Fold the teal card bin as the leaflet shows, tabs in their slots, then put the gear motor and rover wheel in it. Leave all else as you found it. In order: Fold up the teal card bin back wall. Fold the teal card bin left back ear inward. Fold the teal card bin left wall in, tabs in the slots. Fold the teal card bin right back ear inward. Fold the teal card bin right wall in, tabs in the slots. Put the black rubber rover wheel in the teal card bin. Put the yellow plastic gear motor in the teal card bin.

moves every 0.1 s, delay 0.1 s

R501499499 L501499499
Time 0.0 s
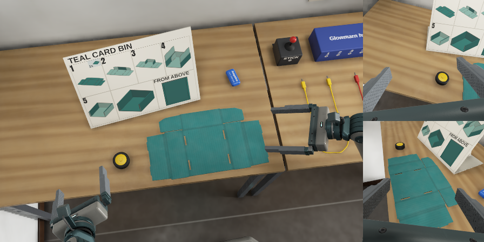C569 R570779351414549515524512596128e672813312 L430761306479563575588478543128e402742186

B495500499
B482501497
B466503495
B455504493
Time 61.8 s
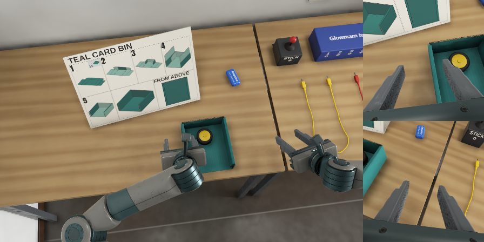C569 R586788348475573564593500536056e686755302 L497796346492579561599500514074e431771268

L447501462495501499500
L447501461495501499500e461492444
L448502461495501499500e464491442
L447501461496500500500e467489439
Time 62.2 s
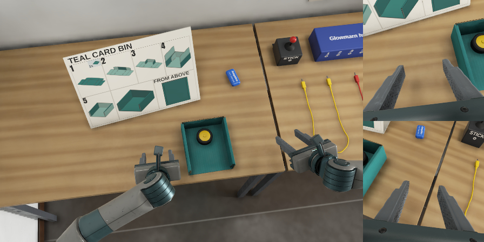C569 R586788348475573564593500536056e686755302 L479797333493582556599500512074e417769250

L448501461496500500500
L448501461495501500500
L448502461495501500500
L457501468496501500500
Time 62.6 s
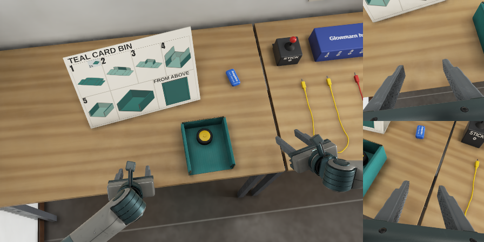C569 R586788348475573564593500536056e686754302 L458797318494585552599500511074e405764223

L474500480
hold
hold
hold
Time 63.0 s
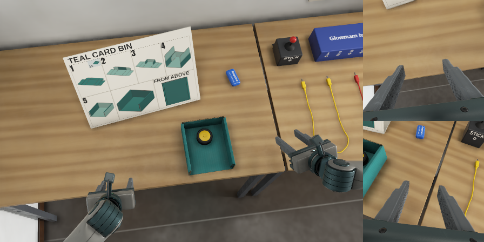C569 R586788348475573564593500536056e686754302 L449798312495587550599500510074e402763215

hold
R501498498 L500498498
R501495499e499496500 L500495499e500495501
R501490499e499491500 L500489499e500491501
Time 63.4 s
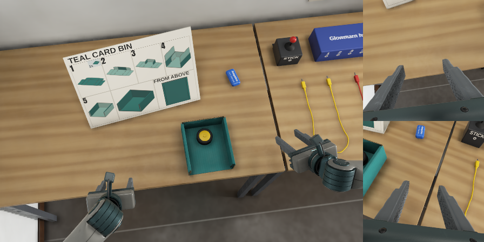C569 R586788348475573564593500536056e686754302 L449798312495587549599500511074e402763215

R501483499e499485501 L501483499e501485503
R500477499e499480501 L501477499e501480502
R500472499e499475501 L501473499e501475502
R501468499e499471501 L501468499e501471503
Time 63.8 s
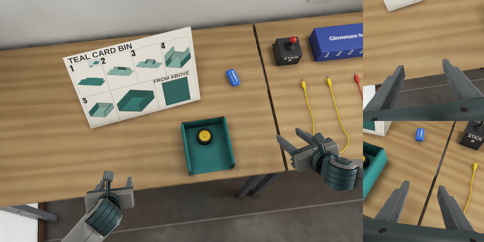C569 R586784348476573564593500536056e686750302 L449793312495587549599500511074e402758215

R501466499e499469500 L501465499e501470503
R501466499e499469500 L501465499e501470503
R501467499e499470500 L501466499e501471503
R501469499e499471500 L501469499e501471503
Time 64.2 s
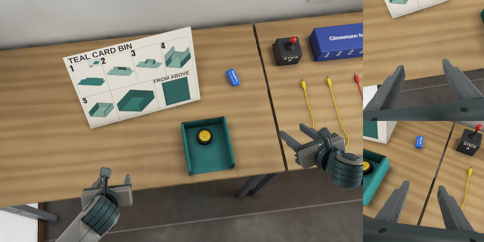C569 R586771348476573564593500536056e686737302 L449781312494587549599500511074e402745215

R501470499e499472500 L501470500e500472502
R501475499e500475500 L501474500e500475502
R501478499e500479500 L500477499e501478501
R501477499e499478500 L500476499e501477502
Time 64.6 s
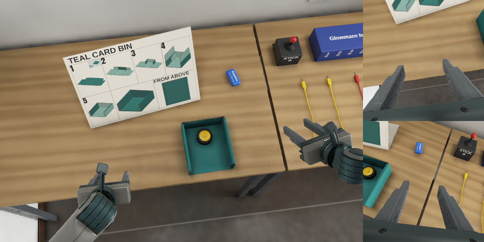C569 R586762348476573564593500536056e686728302 L449771312494587549599500511074e402736215

R500473499e499475501 L500473499e501475501
R500471499e499473501 L501471499e501473502
R501470499e499472501 L501470499e501473502
R501471499e500472500 L501471499e501473503
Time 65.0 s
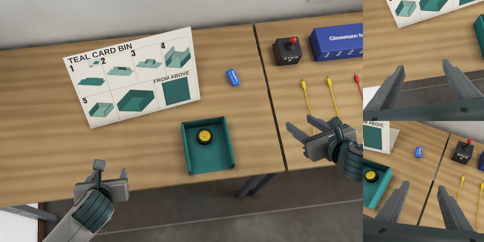C569 R586753348475573564593500536056e686719302 L449763312494587549599500511074e402727215

R501471499e500473500 L501471499e501473503
R501472499e500474500 L501472499e500473501
R501472499e499473500 L501471499e500472501
R501472499e499473500 L501471499e500472501
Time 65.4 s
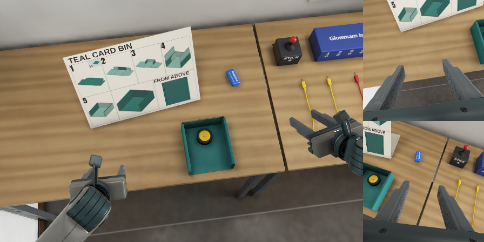C569 R586744348475573564593500536056e686709302 L449753312494587549599500511074e402718215

R501471499e499472500 L501471499e501473502
R501470499e499472500 L501470499e501473503
R501470499e499472500 L501470499e501472502
R501472499e500473500 L501472499e500472501
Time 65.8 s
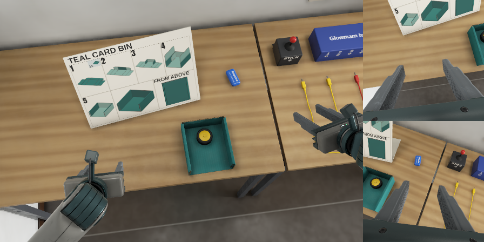C569 R586735348476573564593500536056e686702302 L449745312495587549599500511074e402711215

R501477498e500476500 L501477499e500473500
R501482498e500481500 L501482499e500479500
R501489499 L501488499
R501494499
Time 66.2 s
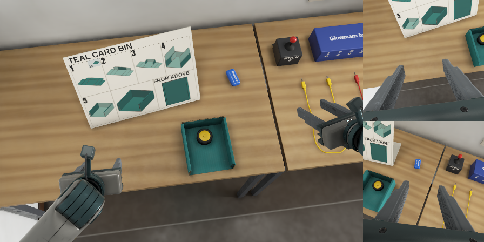C569 R586727348475573564593500536056e686692302 L449736312494587549599500511074e402700214

hold
hold
hold
hold
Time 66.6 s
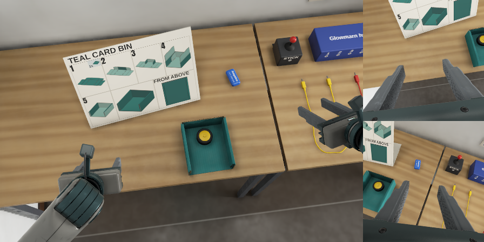C569 R586726348475573564593500536056e686692302 L449736312495587549599500511074e402700215

B501501499
B505505497
B512511494
L499500500 B520518491
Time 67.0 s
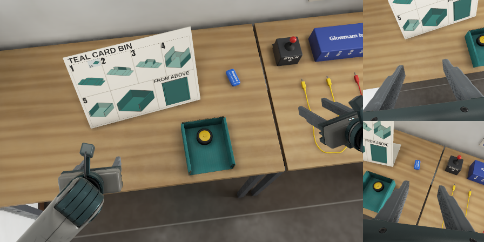C569 R586726349476573564594500535056e685692303 L449735314495587550600501510074e400700218

B528524487
B535530484
B540535481
B545539479
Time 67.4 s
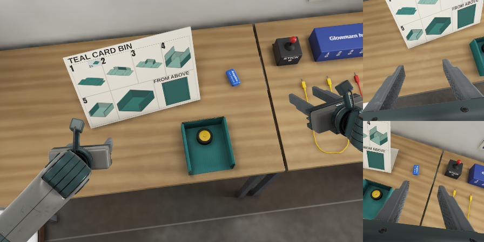C569 R579726361479573565595500531056e676692309 L441736331497587550600500506074e388700237

B549542476
B553545475
B555546474
B556547474
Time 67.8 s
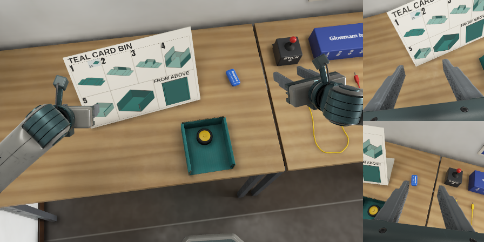C569 R570726377483573566597500524056e663692320 L430735358500587550600500499074e371700267

B555547473
B554546474
B551544476
B547541478
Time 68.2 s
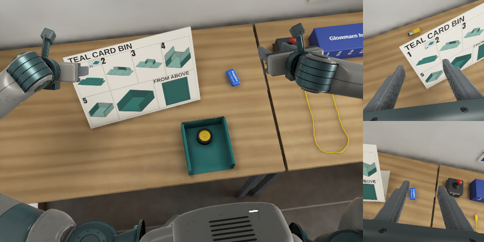C569 R562726396488573567599500517056e651692332 L421736387504587549600500491074e356700300

B543537479
B538532482
B531527485
B524521488
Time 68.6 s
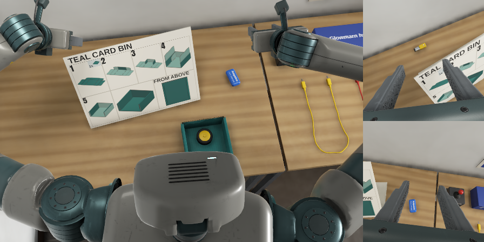C569 R557726409492573568599500512056e645692339 L416736407507587549599500486074e348700321

B517515491
B509508496
hold
hold
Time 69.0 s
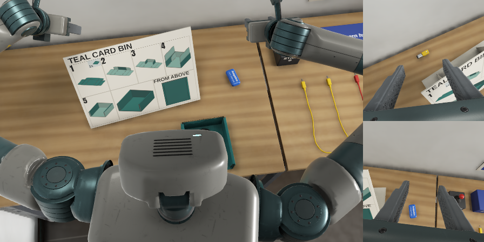C569 R556726414493573568599500510056e641692343 L414736415508587549599500484074e344700333

hold
hold
hold
hold
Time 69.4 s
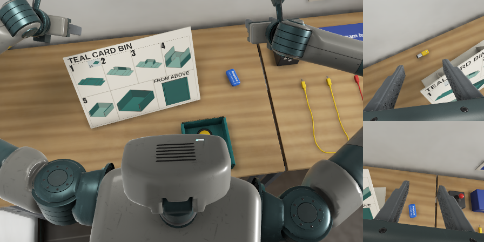C569 R556726414493573568599500510056e640692343 L415735414508587549599500484074e344700333

hold
hold
hold
hold
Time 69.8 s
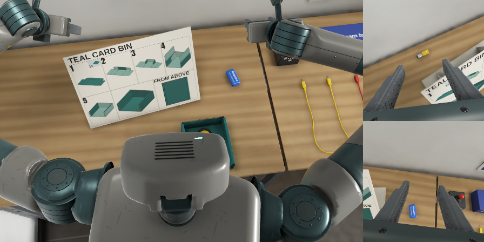C569 R556726414493573568599500510056e640692343 L415735414508587549599500484074e344700332

hold
L497504510502508500486
L493509521504515499500
L489514529506521498500
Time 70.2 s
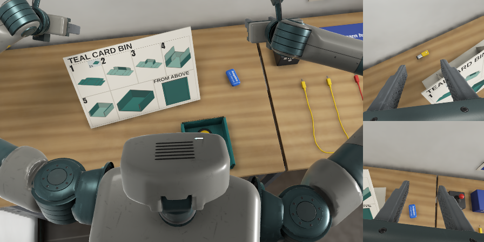C569 R556726414493573568599500510056e640692343 L414737417511586550597500477060e343700331

L488515531506522497500
L488515532507523497500
L489515532507523497500
L490519530507523497500
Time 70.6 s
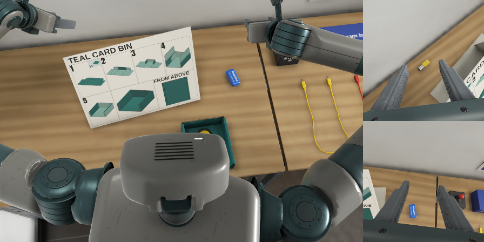C569 R556726414493573568599500510056e640692343 L410742427525583550590500455060e341701327

L491525527506522496500
L494536522506521496500
L496547517506521496500
L498556512506520496500
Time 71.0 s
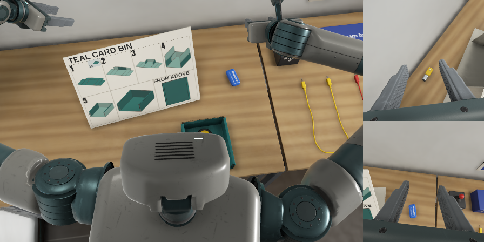C569 R556726414493573568599500510056e640692343 L407754437544577546573499431060e342707328

L499561510505519495500
L501564509504519495500
L503565508504518496500
L506565508503517497500
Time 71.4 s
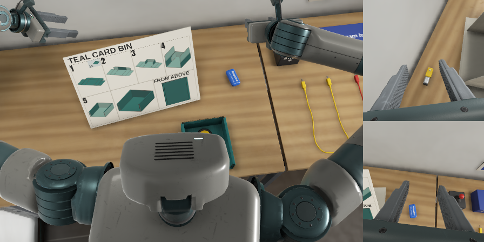C569 R556726414493573568599500510056e640692343 L407775441558572538555499417060e347718333

L510565508502515499500
L513564508501514500500
L514561507501513501500e536535532
L510543505501509500500e528523524
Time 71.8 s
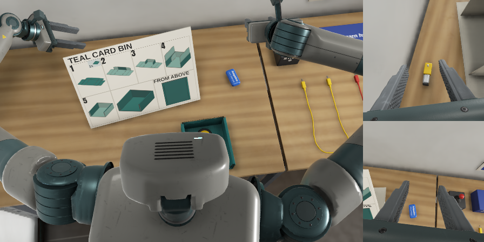C569 R556726414493573568599500510056e640692343 L410795443565570529541499409060e354728339

Le516511515
L502504500
L501499498500500501500
hold
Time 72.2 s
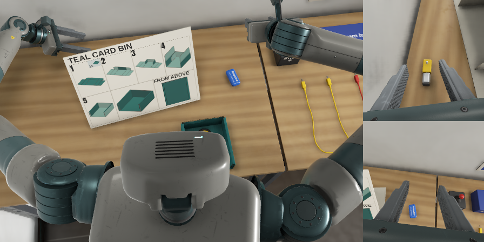C569 R556726414493573568599500510056e640692343 L411804445567570526536500407060e361734345

L502501499
L508515501
L515530503500500501500
L518537503
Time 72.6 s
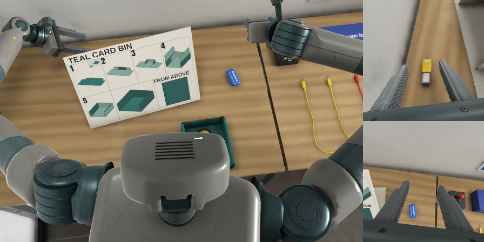C569 R556726414493573568599500510056e640692343 L413808445566571525536500407060e363736346

L516534504
L513528503
L510523502
L506515501
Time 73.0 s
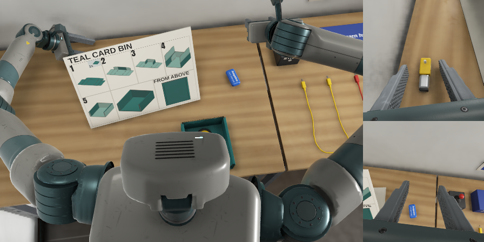C569 R556726414493573568599500510056e640692343 L418819446566571525535500406060e369742349

L503507500
hold
hold
hold
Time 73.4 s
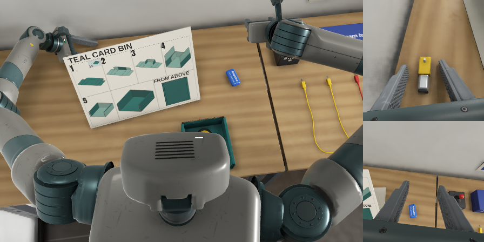C569 R556726414493573568599500510056e640692343 L419821447566571525536500407060e370743349

hold
hold
L501498499
L501497499
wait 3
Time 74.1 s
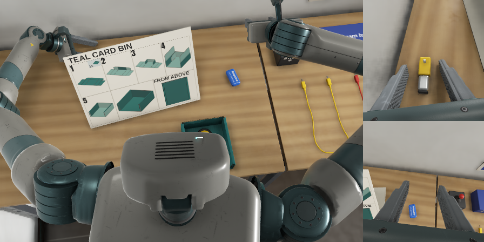C569 R556726414493573568599500510056e640692343 L419821447566571525536500407060e370743349

L501499499500500500460
L501499499500500500460
L501499499500500500460
L500499499500500500490
L500499499500500500490
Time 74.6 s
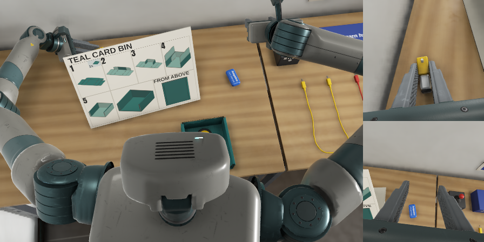C569 R556726414493573568599500510056e640692343 L419821447566571525536500407022e370743349

L500499499500500500490
L500496498
L497484497
L493469495
L491454494
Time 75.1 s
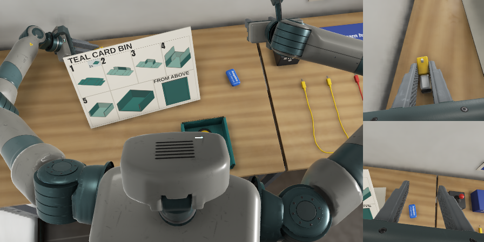C569 R556726414493573568599500510056e640692343 L418817446566571525536500407021e368741348

L491446491500499500500
L493441490
L495437489500498500500
L497433488
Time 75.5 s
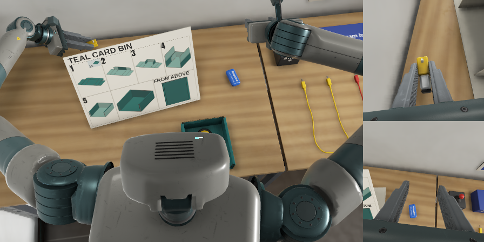C569 R556726414493573568599500510056e640692343 L415801444565571526537500407021e361734345

L498432487500498499500
L499432487
L501433485500499499500
L506435481
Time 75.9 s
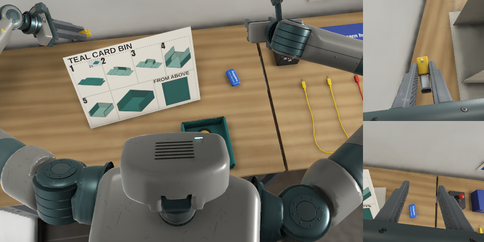C569 R556726414493573568599500510056e640692343 L414776440564571528539501408021e350720338

L511438476
L517441471499501500500
L522444467499502501500
L525447465499504501500
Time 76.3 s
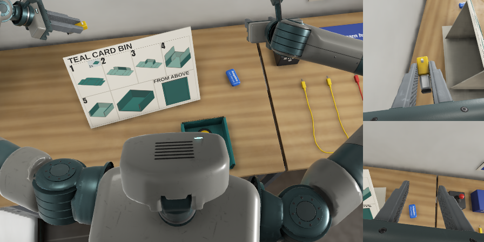C569 R556726414493573568599500510056e640692343 L419756431564572528539500408021e345711332

L529452464499505501500
L534462464500507500500
L540476463499509500500e501494504
L547492463500512500500e505500510
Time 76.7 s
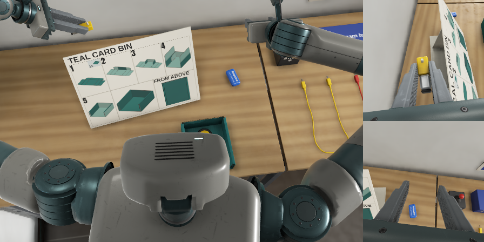C569 R556726414493573568599500510056e640692343 L430742419565572523533501406021e344707331

L553505463499514500500
L557513463500516500500
L558516463500516500500
L558516463500517500500
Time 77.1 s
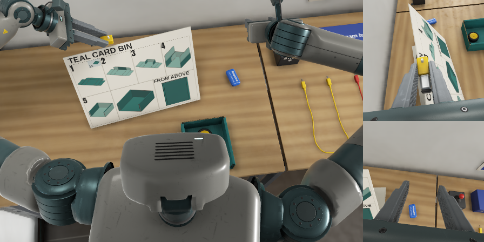C569 R556726414493573568599500510056e640692343 L448745407567573512517501401021e347710336

L558516462499516500500
L558517462499516500500
L557517462500516500500e527518532
L555519462500515500500
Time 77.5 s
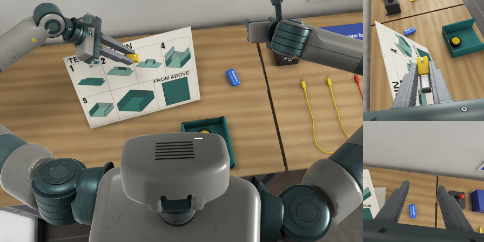C569 R556726414493573568599500510056e640692343 L468751395568573498498500400021e354716346

L553521461500513500500
L550525460500510500500
L547529459500507500500
L544532459500505500500
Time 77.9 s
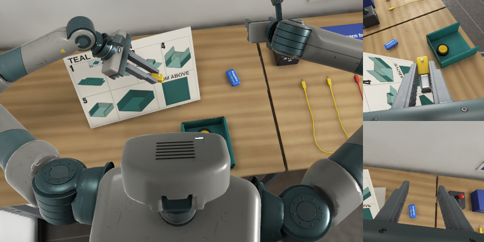C569 R556726414493573568599500510056e640692343 L485760382567573489484500401021e364724354

L543533458500504500500
L542533458500503500500
L542533458500503500500
L542533458500503500500
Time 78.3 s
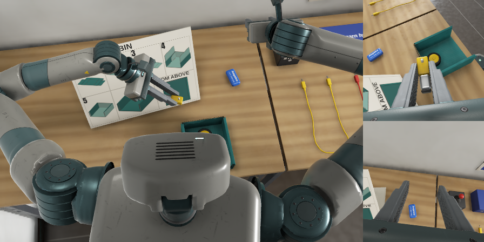C569 R556726414493573568599500510056e640692343 L500772368566574486480500402021e373734358

L543533458500503500500
L543533458500503500500
L542534458500503500500
L540535459501503500500e541538499
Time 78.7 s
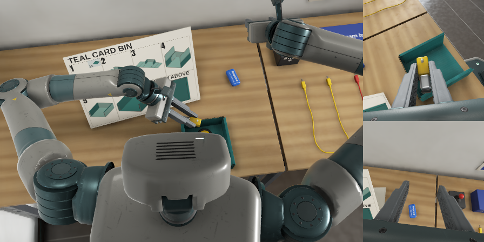C569 R556726414493573568599500510056e640692343 L514783354566573484476499403021e387748360

L538538460
L536541461500502500500
L532542464
L522530475
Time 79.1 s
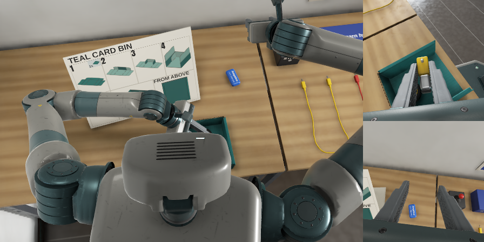C569 R556726414493573568599500510056e640692343 L526795343565574482474499403021e397758359

L511516487
hold
hold
hold
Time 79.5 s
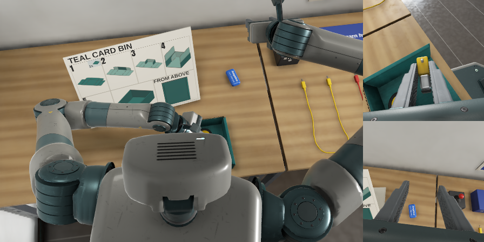C569 R556726414493573568599500510056e640692343 L530801338565573482474499403021e403765355

hold
hold
L498499499
hold
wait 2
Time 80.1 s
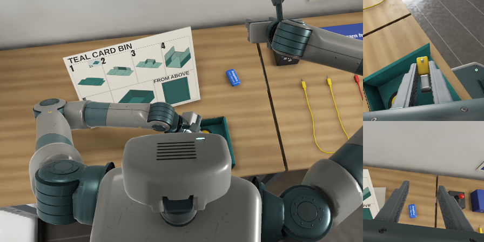C569 R556726414493573568599500510056e640692343 L530801338565573482474499403021e402765355

hold
L503519498
L507537497501500499500
L508548496
L507543497e504514486
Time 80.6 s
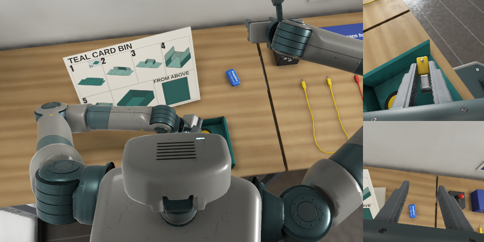C569 R556726414493573568599500510056e640692343 L532811338566573482474500404021e403769351

L504532498
L502522499
L500512499
hold
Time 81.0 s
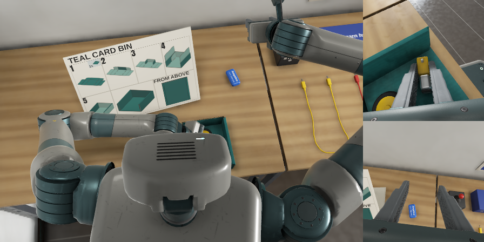C569 R556726414493573568599500510056e640692343 L533820338566573482474500404021e404772348

L499501499
hold
hold
L500499499500500500500
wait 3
L499499500500500500521
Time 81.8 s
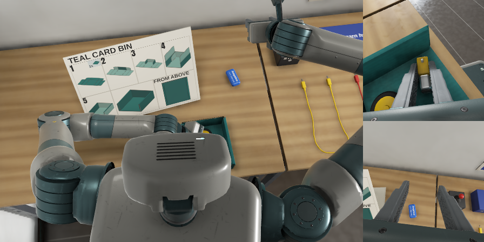C569 R556726414493573568599500510056e640692343 L533820338567573482474500403021e404772348

hold
hold
hold
L498493499
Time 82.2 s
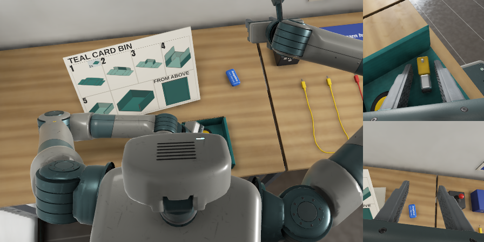C569 R556726414493573568599500510056e640692343 L533820338567573482474500403042e404772348

L494476500500500501500
L490459502
L485448505
L479447508
